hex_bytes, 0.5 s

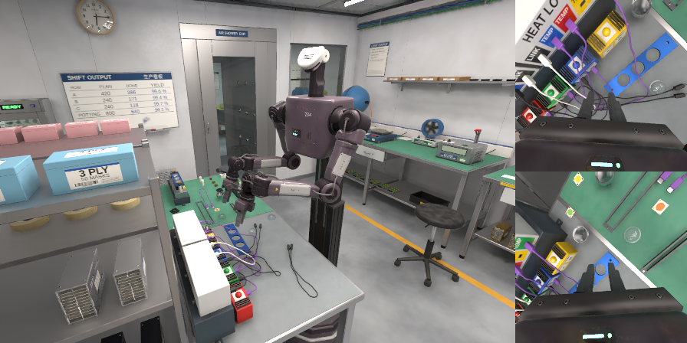R -184 629 1188, -28 94 -18, 28 26 92, 25. L -95 616 950, -28 96 -6, 38 17 91, 25. Base. Camera 790, -1 36 93, 100 2 0

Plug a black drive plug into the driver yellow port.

8C5AE48AA74D812BAEC62825B967C17CF85FC87C61800800800
